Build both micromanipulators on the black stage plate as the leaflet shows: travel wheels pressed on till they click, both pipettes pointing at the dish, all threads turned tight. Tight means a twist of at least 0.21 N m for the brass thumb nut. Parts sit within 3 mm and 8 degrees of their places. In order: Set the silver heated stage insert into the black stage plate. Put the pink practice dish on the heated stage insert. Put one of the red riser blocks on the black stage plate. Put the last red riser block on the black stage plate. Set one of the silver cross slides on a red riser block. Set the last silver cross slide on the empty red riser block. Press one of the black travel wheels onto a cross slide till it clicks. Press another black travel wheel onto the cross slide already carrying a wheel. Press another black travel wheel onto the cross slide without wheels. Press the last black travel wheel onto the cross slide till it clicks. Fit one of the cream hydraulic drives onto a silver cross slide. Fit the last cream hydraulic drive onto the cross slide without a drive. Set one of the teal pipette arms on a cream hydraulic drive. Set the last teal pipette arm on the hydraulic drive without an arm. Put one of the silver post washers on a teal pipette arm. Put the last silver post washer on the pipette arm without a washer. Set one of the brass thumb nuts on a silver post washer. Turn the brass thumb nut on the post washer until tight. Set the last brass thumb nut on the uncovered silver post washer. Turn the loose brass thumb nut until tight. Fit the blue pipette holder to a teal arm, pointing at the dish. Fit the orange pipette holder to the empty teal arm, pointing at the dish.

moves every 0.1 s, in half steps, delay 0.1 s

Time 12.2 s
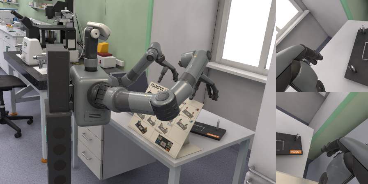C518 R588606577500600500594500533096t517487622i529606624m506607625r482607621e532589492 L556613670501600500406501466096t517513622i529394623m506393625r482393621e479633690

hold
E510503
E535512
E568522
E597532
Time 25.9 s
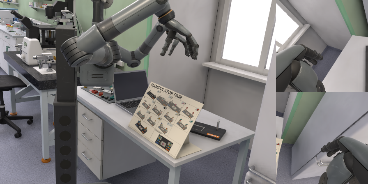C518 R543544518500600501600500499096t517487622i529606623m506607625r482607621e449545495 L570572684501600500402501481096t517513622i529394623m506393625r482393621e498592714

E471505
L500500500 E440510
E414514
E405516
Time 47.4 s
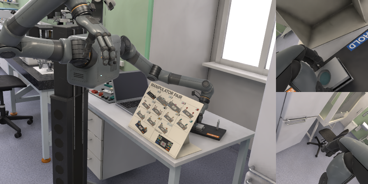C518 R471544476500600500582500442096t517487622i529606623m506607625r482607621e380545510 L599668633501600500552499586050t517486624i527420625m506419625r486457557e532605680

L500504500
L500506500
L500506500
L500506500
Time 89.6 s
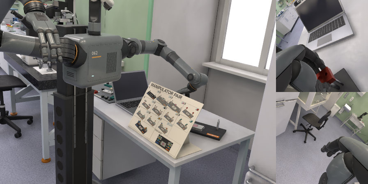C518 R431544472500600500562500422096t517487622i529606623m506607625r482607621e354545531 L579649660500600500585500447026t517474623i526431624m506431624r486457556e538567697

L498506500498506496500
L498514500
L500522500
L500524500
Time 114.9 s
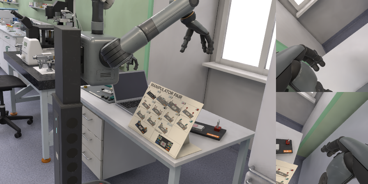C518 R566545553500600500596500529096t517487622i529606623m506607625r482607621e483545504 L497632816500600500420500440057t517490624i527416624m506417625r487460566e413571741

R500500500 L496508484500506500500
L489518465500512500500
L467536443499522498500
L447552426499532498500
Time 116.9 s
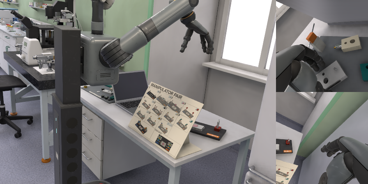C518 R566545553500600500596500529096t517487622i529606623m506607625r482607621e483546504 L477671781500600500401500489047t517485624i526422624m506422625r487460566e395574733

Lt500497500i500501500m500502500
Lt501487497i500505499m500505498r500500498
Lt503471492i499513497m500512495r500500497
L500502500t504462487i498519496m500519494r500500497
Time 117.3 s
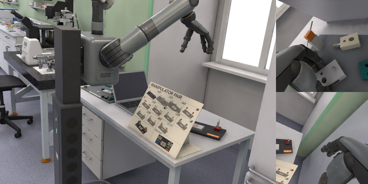C518 R566545553500600500596500529096t517487622i529606623m506607625r482607621e483546504 L477671781500600501401500489039t517480623i526424624m506424624r487460565e395575733

Lm500518494r500500497
Lt504462486i498522495m500522493r500500497
L501498502t504465488i498520495m500519494r500500497
L499482503500496500500t503468490i499518496m500518495r500500497
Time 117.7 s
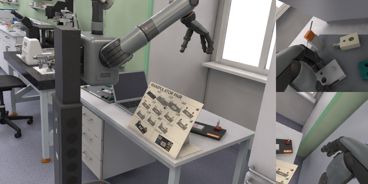C518 R566545553500600500596500529096t517487622i529606623m506607625r482607621e483546504 L477671781500600500401500488038t516480623i526426624m506426624r487460560e395575733

L500462509501488502500t503472492i499515497m500515496
L491444531501476502500t503476494i499513498m500513497r500499498
L482434556500464500500t502479495i499511498m500511497r500499498
L476434582502450499500t502482496i499510498m500510497
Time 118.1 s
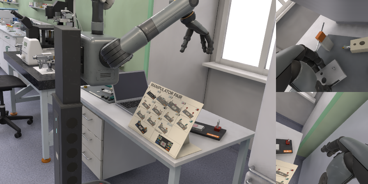C518 R566545553500600500596500529096t517487622i529606623m506607625r482607621e483546504 L475659790500600501406500467038t516480623i526425625m506425625r487459558e395563734

L473440597502438499500t502484496r500499499
L476440598500432500500t502484497i499509499
L482434592500432500500t502481496i499510498m500510497r500499499
L496422581502430499500t502476494i499512497m500512496
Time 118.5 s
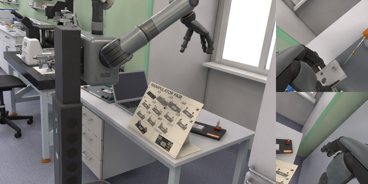C518 R566545553500600500596500529096t517487622i529606623m506607625r482607621e483546504 L470645810500600500433500426039t516481623i526426625m506426624r486458556e397556735

L515410564503430501500t502475494
L542406535501432502500t503473493i499513497m500513496
L566408507501434502500t503472493i499514498
L579424483503444501500m500514497
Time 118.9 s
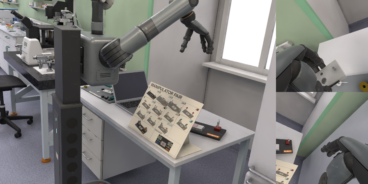C518 R566545553500600500596500529096t517487622i529606623m506607625r482607621e483546504 L478628816500600500471500404038t516481623i526426624m506426624r486458556e401559737

L579444466503456501500i499514497m500514496
R499500498 L562468464500470500500t503474493i499513497m500513496
R500500500 L542486472500484500500t503476494i499512497m500512496
L520496486t503478495i499511498m500511497
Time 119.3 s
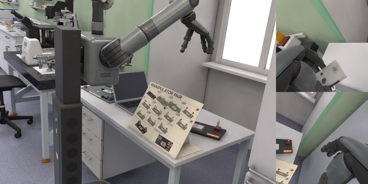C518 R566545553500600500596500529096t517487622i529606623m506607625r482607621e483546504 L492620810500600501496501400038t516481623i526426625m506426625r486458556e409567740

Lt503479496i499510498
L499500498m500510497
Lt502480496
R498500496 L502498499
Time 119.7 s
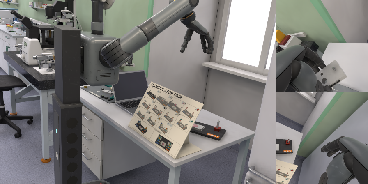C518 R566545553500600500596500529096t517487622i529606623m506607625r482607621e484545504 L492620809500600501495501400039t517481624i526426625m506426625r486458556e410567740

B500500496
L502500499 B500500489
R500500500 B500500479
R501500497 B500500469
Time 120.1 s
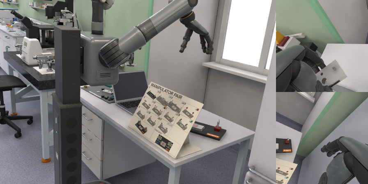C518 R564545550500600500596500527096t517487622i529606623m506607625r482607621e480546502 L498620808500600501492501400039t517481624i526426625m506426625r486458556e414568741

L503496496 B500500461
Re503506498 B500500454
B500500448
R499500498 L502500499 B500500442
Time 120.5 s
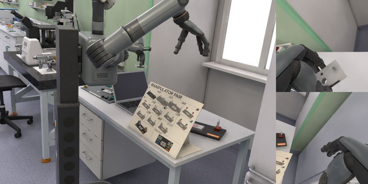C518 R555545533500600500599500514096t517487622i529606623m506607625r482607621e466546498 L524620798500600501479501402039t517481624i526426625m506426625r486458556e431567743

L502500499 B500500436
B500500431
R497500497 B500500426
B500500422
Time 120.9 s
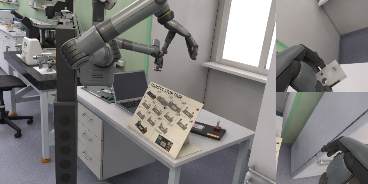C518 R533545508500600500600500490096t517487622i529606623m506607625r482607621e442546495 L564620774500600501457501410039t517481624i526426625m506426625r486458556e458568742

L501498499 B500500419
L501498498 B500500417
B500500416
B500500416
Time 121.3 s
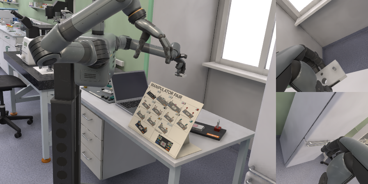C518 R505545488500600500594500466096t517487622i529606623m506607625r482607621e413546498 L601620737500600501436501423039t517481624i526426625m506426625r486458556e490568733

B500500417
B500500419
B500500421
B500500424
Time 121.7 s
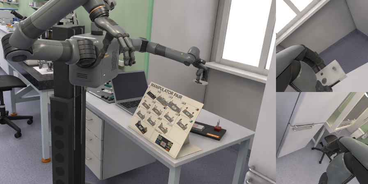C518 R473545476500600500583500444096t517487622i529606623m506607625r482607621e386546507 L626620695500600501420501440039t517481624i526426625m506426625r486458556e517568718

B500500429
B500500434
L498498502 B500500440
B500500446
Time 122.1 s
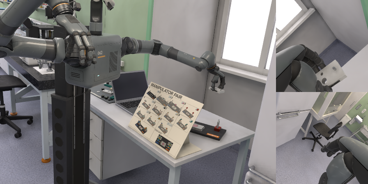C518 R449545472500600500572500431096t517487622i529606623m506607625r482607621e366546520 L637620661500600501411501455039t517481624i526426625m506426625r486458556e537568700

B500500454
R502500500 L500498502 B500500461
B500500469
L500500504 B500500477
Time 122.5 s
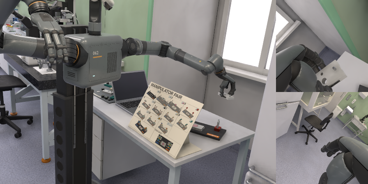C518 R432545472501600500563500423096t517487622i529606623m506607625r482607621e355546530 L642620637501600501406501467039t517481624i526426625m506426625r486458556e547568687

B500500486
R502498502e499492506 L500498504 B500500494
Re500494502
hold
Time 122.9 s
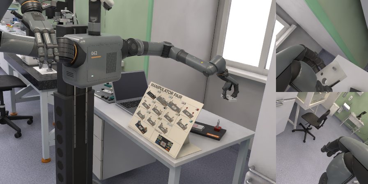C518 R428545472500600500561500421096t517487622i529606623m506607625r482607621e353545532 L642620632501600500405501469039t517481624i526426625m506426625r486458556e549567684

hold
hold
hold
hold
L498500500
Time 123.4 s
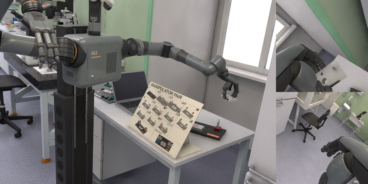C518 R429545472500600500561500421096t517487622i529606623m506607625r482607621e353546532 L642620632501600500405501469039t517481624i526426625m506426625r486458556e548567685

Lt501480496m500509498
hold
L498500500
L494514497500490500500
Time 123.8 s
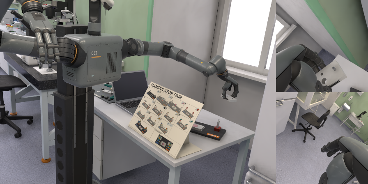C518 R429545472500600500561500421096t517487622i529606623m506607625r482607621e353546532 L642620632501600500405501469039t516481624i526426625m506426625r486458556e548567685

L485532494500478502500
L477556490500460502500
L470574487500442500500t502482496i500509498
L466586486500432500500
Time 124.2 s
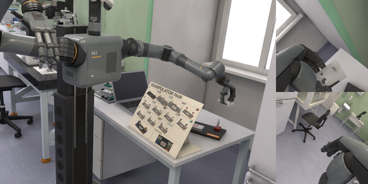C518 R429544472500600500561500421096t517487622i529606623m506607625r482607621e353546532 L637631631500600500418499443039t516481624i526426625m506426625r486458556e550576680

L468586485502432498500
L475572489502448500500t503479496i499510498m500511497
L483554494502468500500t503477495i499511498
L492530497500484500500
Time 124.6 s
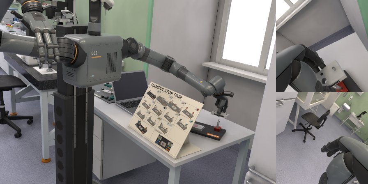C518 R429545472500600500561500421096t517487622i529606623m506607625r482607621e353546532 L632647628500600500445500416039t516481624i526426625m506426625r486458556e552589669

hold
hold
hold
L504502504
L507506505500500498500
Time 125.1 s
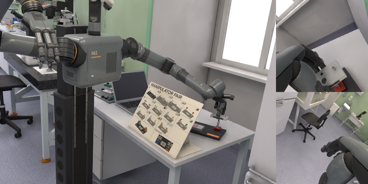C518 R429545472500600500561500421096t517487622i529606623m506607625r482607621e353546532 L632649628500600500447500415039t516481624i526426625m506426625r486458556e552590668

L502514504
L500520502
L500522502
L500520500e500502498
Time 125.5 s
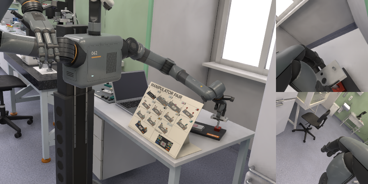C518 R429544472500600500561500421096t517487622i529606623m506607625r482607621e353546532 L633653629500600500447500415039t516481624i526426625m506426625r486458556e551591668

L500518500e500500498
L500518500
L500524500
L500532502t502478496
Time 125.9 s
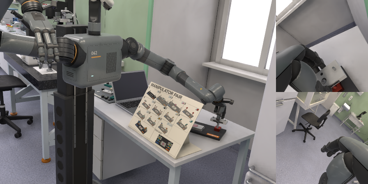C518 R428545472501600500561500421096t517487622i529606623m506607625r482607621e353546532 L632658628500600500447500415038t516481624i526426625m506426625r486458556e551592666

L502532502
L500530502
L500520502t503479496i500509498m500509497
L500512502t502484497i500507499m500507498
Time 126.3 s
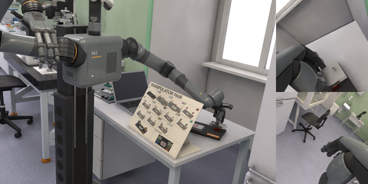C518 R429545472500600500561500421096t517487622i529606623m506607625r482607621e353546532 L633664628500600500447500415039t516482624i526427625m506427625r486458556e551595665

L500506502t501495499i500502499m500502499
Lt499500500i500499500m500499500
L500502500t500501500i500499500m500498500
L500502500t500501500i500498500m500498500
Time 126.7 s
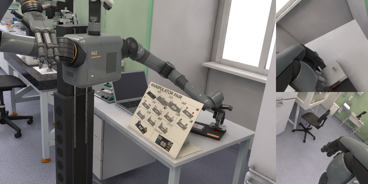C518 R429545472500600500561500421096t517487622i529606623m506607625r482607621e353545532 L633665629501600500447500415042t516485624i526426625m506426625r486458556e551595664

Lt500501500i500497500m500497500
Lt500504500i501494500m500494500r500501502
Lr500501505
Lt501502500r500500506
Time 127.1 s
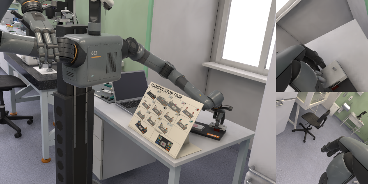C518 R429545472500600500561500421096t517487622i529606623m506607625r482607621e353546532 L633665629500600500447500415052t516488624i527420625m506420625r487459560e551595664

L500496500t501500500r500501506
L500476500r500501505
L500452500t500499500r500501504
L500432500
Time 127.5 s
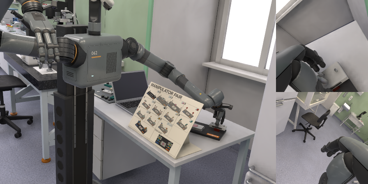C518 R429545472500600500561500421096t517487622i529606623m506607625r482607621e353545532 L633658629501600500447500415052t517488624i527420625m506419625r487460566e551593666

L502420502500504500500t500502500i500497500m500497500e509464523
L517404508500510500500e511452525
L532390517500516502500e511446523
L543386524500520502500e510446519
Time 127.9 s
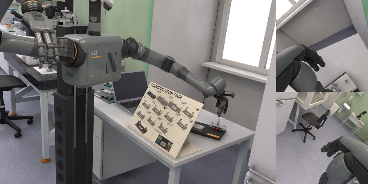C518 R429544472500600500561500421096t517487622i529606623m506607625r482607621e353546532 L636639630501600500442500419056t517489624i527417625m506416625r487460566e553584671

L547394525500520502500e507450513
L538420520500516502500
L525446511500510500500
L513474505
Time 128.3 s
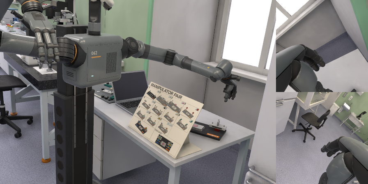C518 R429545472500600500561500421096t517487622i529606623m506607625r482607621e353546532 L644621635500600500432500427056t517489624i527417625m506416625r487460566e554576673

hold
L500500502
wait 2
B500500504
B500500512
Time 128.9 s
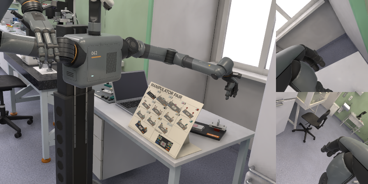C518 R429545472500600500561500421096t517487622i529606623m506607625r482607621e353546532 L645620635500600500432500426056t517489624i527417625m506416625r487460566e554575673

B500500522
L500502502 B500500531
R504498502 L500502504 B500500538
B500500545
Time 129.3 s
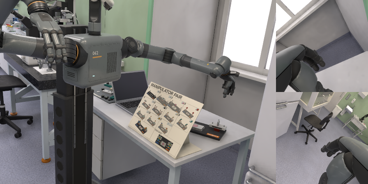C518 R438545472501600500567500425096t517487622i529606623m506607625r482607621e360545525 L642620649500600500437500422056t517489624i527417625m506416625r487460566e549575682

L500500502 B500500552
B500500558
L500500502 B500500564
R502500502 B500500569
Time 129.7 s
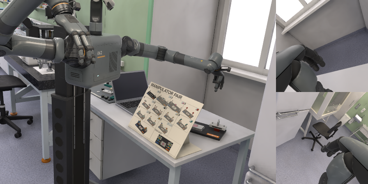C518 R465544474500600500579500439096t517487622i529606623m506607625r482607621e376545513 L632620687500600500453500412056t517489624i527417625m506416625r487460566e535575700

L500500502 B500500574
B500500578
L498498501 B500500581
B500500583
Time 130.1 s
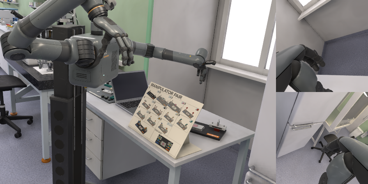C518 R492545482500600500590500456096t517487622i529606623m506607625r482607621e401545501 L613621724500600500472500404056t517489624i527417625m506416625r487460566e512575720

B500500584
L500500500 B500500584
R500500500 B500500583
B500500581
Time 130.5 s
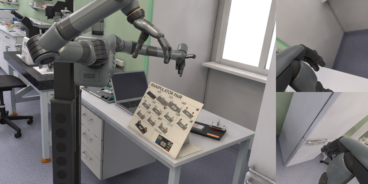C518 R526544502500600500598500483096t517487622i529606623m506607625r482607621e430545495 L575620768500600500499500400056t517489624i527417625m506416625r487460566e483575735

B500500579
B500500575
B500500570
R499500499 B500500565
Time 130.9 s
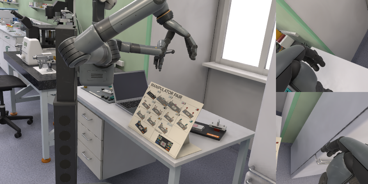C518 R546545522500600500600500503096t517487622i529606623m506607625r482607621e456545496 L541620792500600500519500402056t517489624i527417625m506416625r487460566e454575742

B500500560
L502500499 B500500553
R499500498 B500500546
B500500538
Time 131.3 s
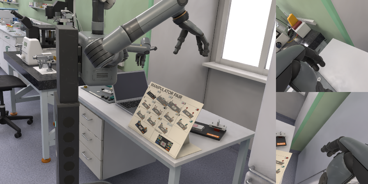C518 R561545544500600500598500521096t517487622i529606623m506607625r482607621e475545500 L506621808500600500537500407056t517489624i527417625m506416625r487460566e433575743

L502498499 B500500530
B500500522
R499500498 B500500514
R500500496 L504500498
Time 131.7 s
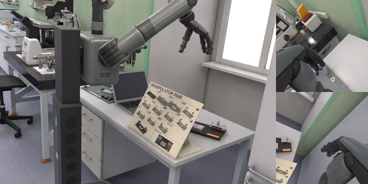C518 R566545553500600500596500529096t517487622i529606623m506607625r482607621e483545503 L492620813500600500544500410056t517489624i527417625m506416625r487460566e424575742

hold
hold
R500500500
hold
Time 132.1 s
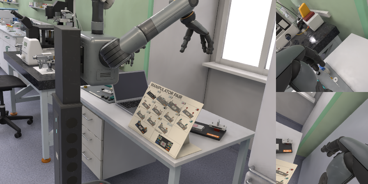C518 R566545552500600501596500529096t517487622i529606623m506607625r482607621e483545503 L492620812500600500544500410056t517489624i527417625m506416625r487460566e424576742

hold
L496492484500506500500
L491488464500516500500
L475506443500532500500
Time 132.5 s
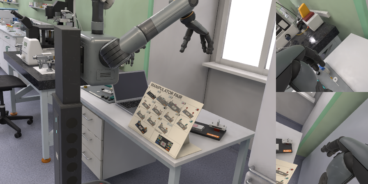C518 R566545553500600500596500529096t517487622i529606623m506607625r482607621e483545503 L492619810500600500541500409056t517489624i527417625m506416625r487460566e420574742

L460530426500546500500
Re500500500 L449544427499554498500e400386473
L448552439499556498500e441332468
L446560444500560500500
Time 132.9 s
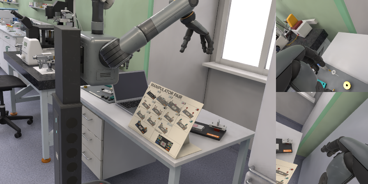C518 R566544552500600500596500529096t517487622i529606623m506607625r482607621e483545503 L483626796500600502508502400057t517489624i527417625m506416625r487460566e401551736

L441566447498564501500e524344459
L440566450496562500500
L438560462495550498500
L438558467497540499500
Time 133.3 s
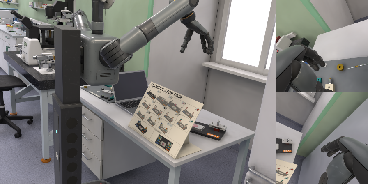C518 R566545552500600501596500529096t517487622i529606623m506607625r482607621e483546503 L471640785500600502463501407057t517489624i527417625m506416625r487460566e404530730

L440558470497534499500
L438568467497524499500
L440574466497512499500
L456564476
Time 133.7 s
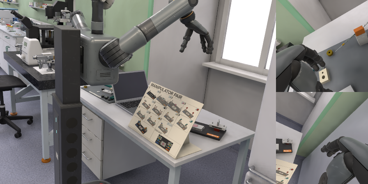C518 R566544552500600501596500529096t517487622i529606623m506607625r482607621e483546503 L456656777500600501444501417057t517489624i527417625m506416625r487460566e399535731

L474546489498502501500
L489522497
L497506499
hold
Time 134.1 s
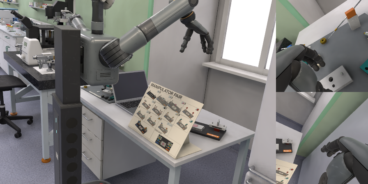C518 R566544552500600500596500529096t517487622i529606623m506607625r482607621e483546503 L453662775500600500443500418057t517489624i527417625m506416625r487460566e398539732

hold
L502514499
L503528496
L503536496
